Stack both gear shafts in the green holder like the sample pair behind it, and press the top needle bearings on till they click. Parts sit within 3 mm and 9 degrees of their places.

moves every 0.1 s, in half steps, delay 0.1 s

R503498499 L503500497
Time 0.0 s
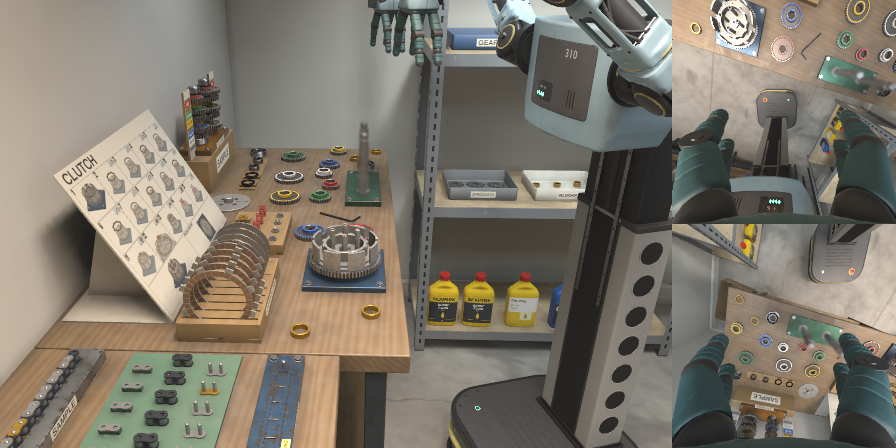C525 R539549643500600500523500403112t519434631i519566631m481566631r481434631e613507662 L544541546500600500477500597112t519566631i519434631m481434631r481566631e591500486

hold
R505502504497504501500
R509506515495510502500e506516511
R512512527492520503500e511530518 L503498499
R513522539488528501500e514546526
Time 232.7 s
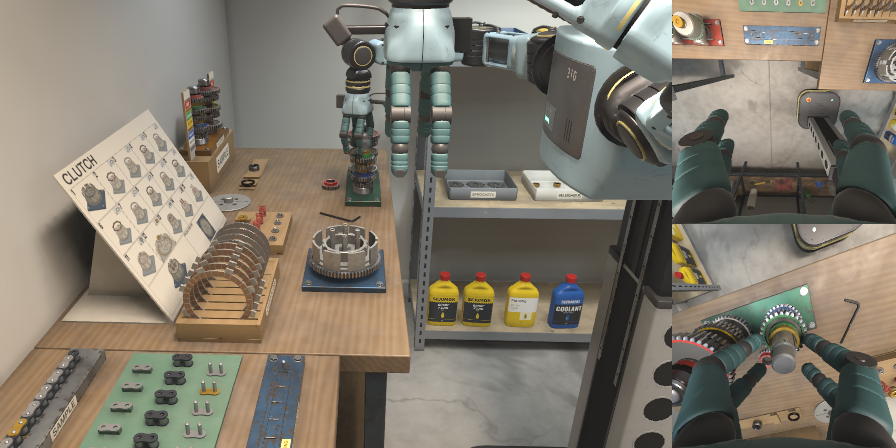C525 R518601595500600500465500406041t519471631i519528631m481528631r481472631e593545609 L522541394500600500505500600112t519566631i519434631m481434631r481566631e584520365

R503410499
R503424499
R503452499
hold
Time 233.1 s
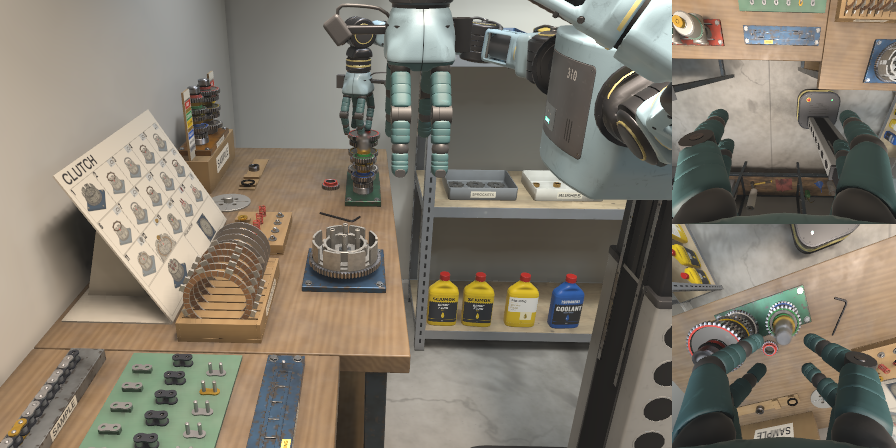C525 R518588594500600500465500406041t519471631i519528631m481528631r481472631e593543609 L522541394500600500505500600112t519566631i519434631m481434631r481566631e584520365

hold
hold
hold
hold
B501498500
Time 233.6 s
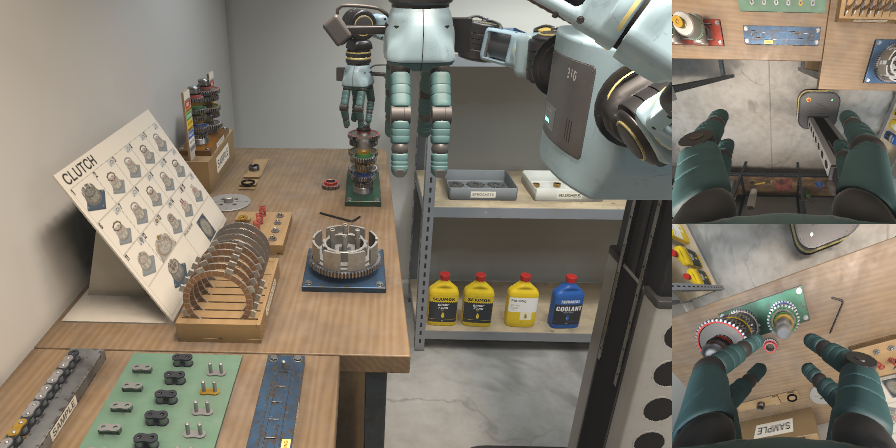C525 R518586594500600500465500406041t519471631i519528631m481528631r481472631e593543609 L522541394500600500505500600112t519566631i519434631m481434631r481566631e584520365

B504491500
B508480499
R499502506 B513469499
B517460499
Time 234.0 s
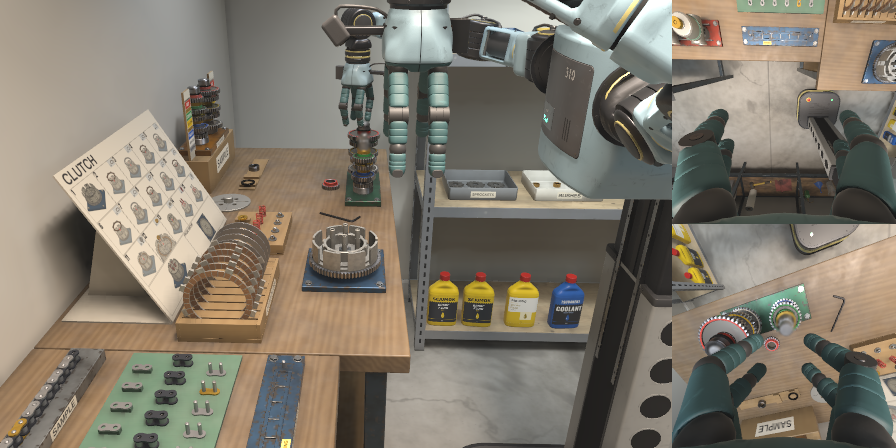C525 R517586598500600500465500406041t519471631i519528631m481528631r481472631e590543616 L520541397500600501505499600112t519566631i519434631m481434631r481566631e581520372

B520452499
B523445498
B525440498
B527437498
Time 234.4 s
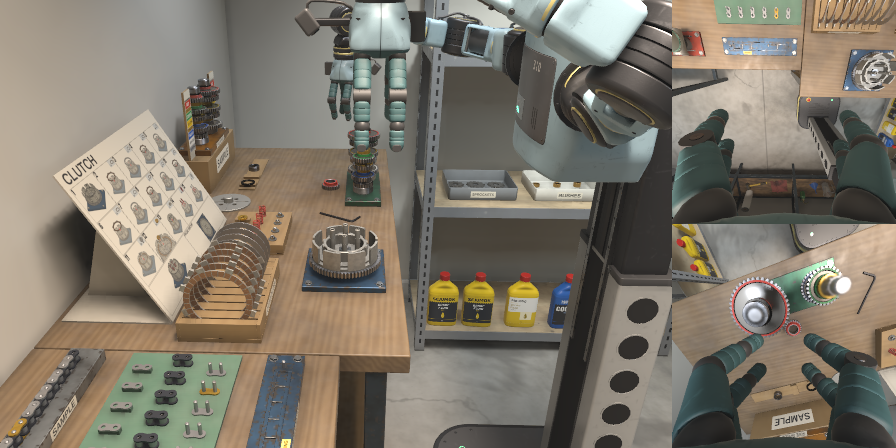C525 R509586621500600500464500407041t519471631i519528631m481528631r481472631e583543638 L512541420500600500506500600112t519566631i519434631m481434631r481566631e572520394

B527435498
B528435498
B527437499
B525441499
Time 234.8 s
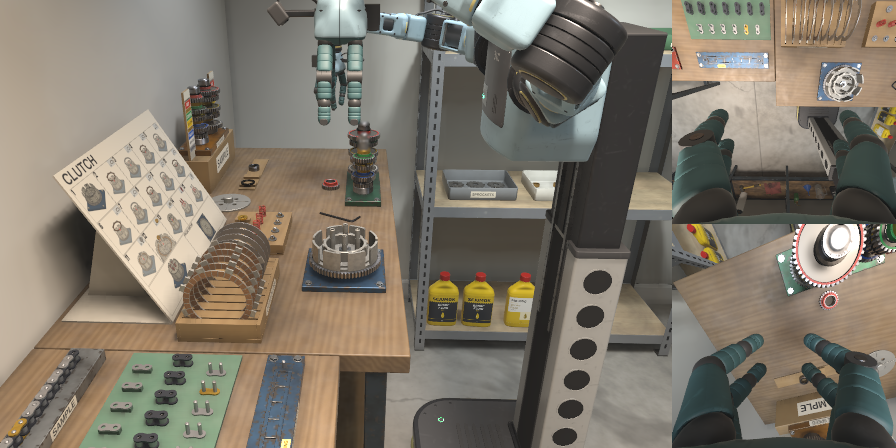C525 R500586649500600500464500407041t519471631i519528631m481528631r481472631e573543666 L501541448500600500506500600112t519566631i519434631m481434631r481566631e562520422

B522446498
B519453498
B516462499
B512472500
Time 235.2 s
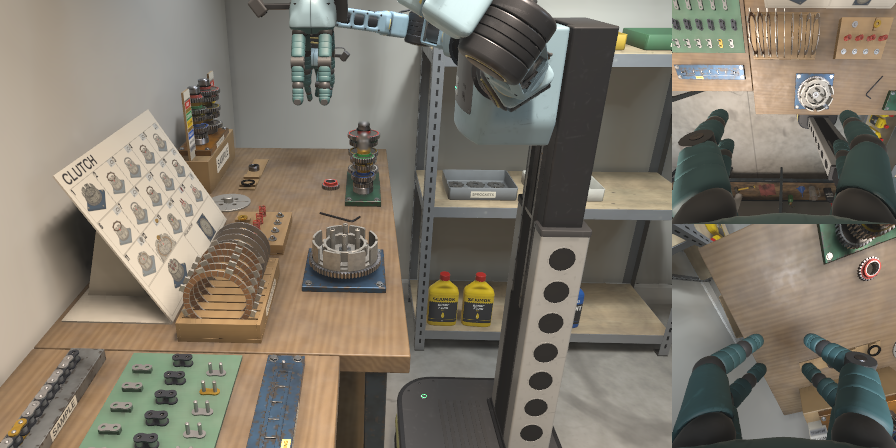C525 R493587672500600499463499407041t519471631i519528631m481528631r481472631e567543686 L494541471500600499507500600112t519566631i519434631m481434631r481566631e555520442

B508482500
B503492500
hold
hold
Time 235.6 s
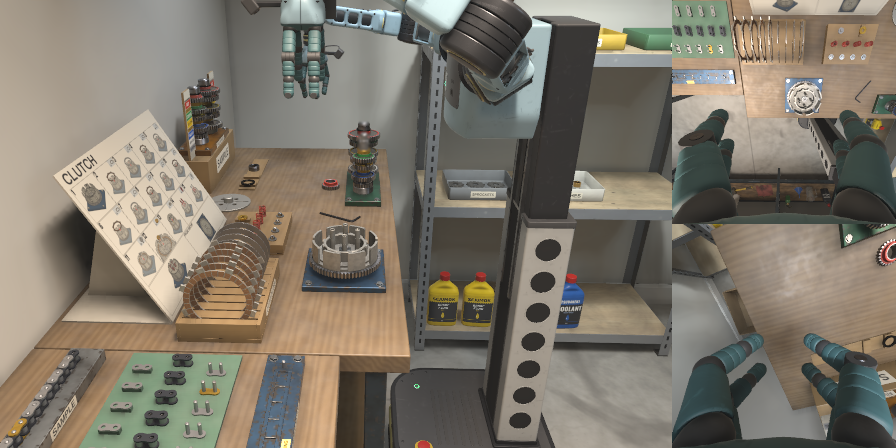C525 R490587678500600499463500407041t519471631i519528631m481528631r481472631e566543691 L491541477501600500507500600112t519566631i519434631m481434631r481566631e553520447

hold
hold
hold
R503496493t500499500i500501500m500501500r500499500
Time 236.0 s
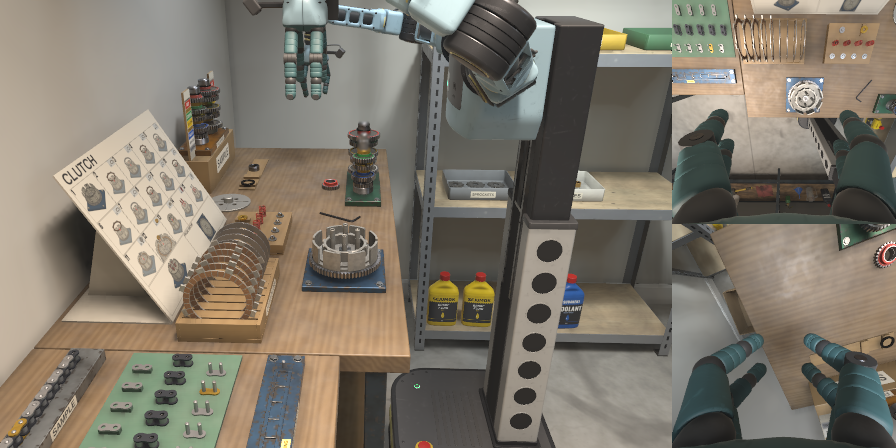C525 R491586677500600500463500407041t519471631i519528631m481528631r481472631e565543691 L491541476500600500507500600112t519566631i519434631m481434631r481566631e553520447

R507492475
R512498440
R517512406
R519528381500498500500
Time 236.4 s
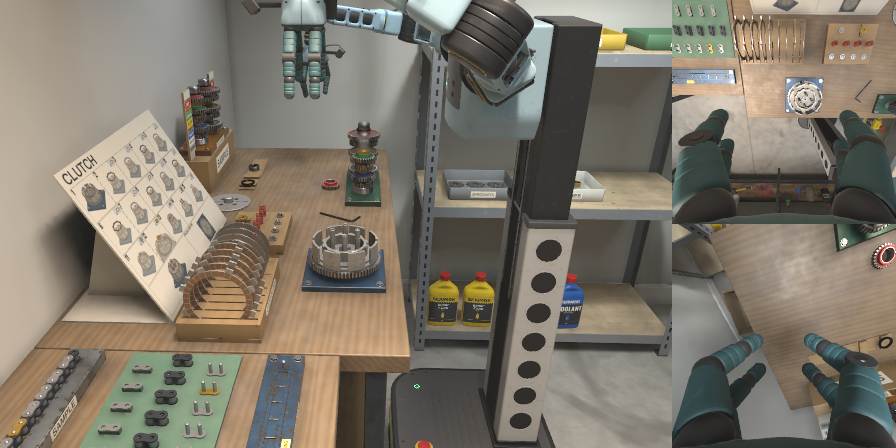C525 R491586673500600500463500407042t519470631i519529631m481529631r481471631e565543691 L492541477500600500507500600112t519566631i519434631m481434631r481566631e553520447

R521540367
R524546361
R525548360
R527548359e446510478
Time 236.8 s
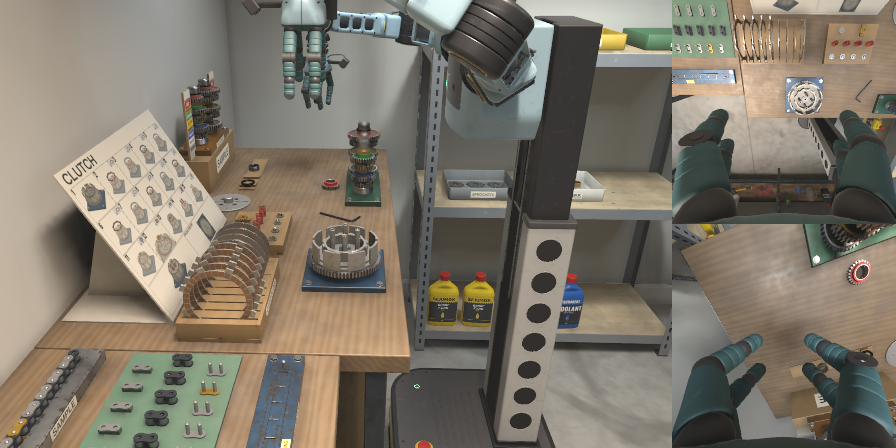C525 R494592654500600501464501407042t519470631i519529631m481529631r481471631e560545689 L491541477500600500507500600112t519566631i519434631m481434631r481566631e553520447

R526548358e440516473
R526550358e434516467
R525554360
R525566368498498499500
